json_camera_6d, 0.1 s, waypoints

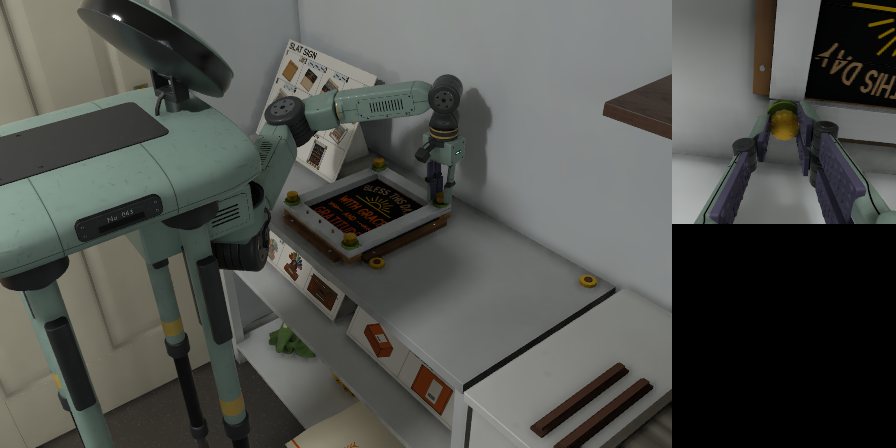R 249 -74 1514, 5 83 55, -66 -38 64, 25. Base. Camera 848, -5 -83 -55
{"arm": {"position": [0.249, -0.074, 1.514], "rotation": [-0.745, 0.397, -0.536, -0.665, -0.382, 0.642], "gripper": 0.025}, "base": [0.000, 0.000, 0.000]}

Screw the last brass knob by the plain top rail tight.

{"arm": {"position": [0.249, -0.075, 1.513], "rotation": [-0.972, 0.163, -0.167, -0.229, -0.530, 0.816], "gripper": 0.017}, "base": [0.000, 0.000, 0.000]}
